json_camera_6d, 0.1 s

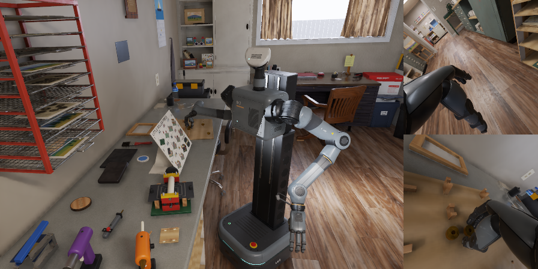R -102 -71 2120, 4 91 41, -72 -26 65, 30, tips 17 23 123, 26 70 125, 6 69 124, -13 40 67. L 422 485 1169, 4 91 41, 18 -41 89, 96, tips 17 13 122, 29 -106 123, 6 -107 125, -18 -107 121. Base. Camera 1568, -4 -91 -41
{"right": {"position": [-0.102, -0.071, 2.120], "rotation": [-0.697, 0.315, -0.644, -0.716, -0.260, 0.648], "gripper": 0.030, "thumb": [0.017, 0.023, 0.123], "index": [0.026, 0.070, 0.125], "middle": [0.006, 0.069, 0.124], "ring": [-0.013, 0.040, 0.067]}, "left": {"position": [0.422, 0.485, 1.169], "rotation": [-0.983, -0.043, 0.180, 0.181, -0.411, 0.893], "gripper": 0.096, "thumb": [0.017, 0.013, 0.122], "index": [0.029, -0.106, 0.123], "middle": [0.006, -0.107, 0.125], "ring": [-0.018, -0.107, 0.121]}, "base": [0.000, 0.000, 0.000]}

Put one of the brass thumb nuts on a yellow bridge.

{"right": {"position": [-0.103, -0.071, 2.120], "rotation": [-0.691, 0.317, -0.650, -0.722, -0.258, 0.642], "gripper": 0.022, "thumb": [0.017, 0.027, 0.123], "index": [0.026, 0.065, 0.125], "middle": [0.006, 0.064, 0.124], "ring": [-0.013, 0.040, 0.067]}, "left": {"position": [0.422, 0.485, 1.169], "rotation": [-0.983, -0.043, 0.180, 0.181, -0.411, 0.893], "gripper": 0.096, "thumb": [0.017, 0.013, 0.122], "index": [0.029, -0.106, 0.123], "middle": [0.006, -0.107, 0.125], "ring": [-0.018, -0.107, 0.121]}, "base": [0.000, 0.000, 0.000]}
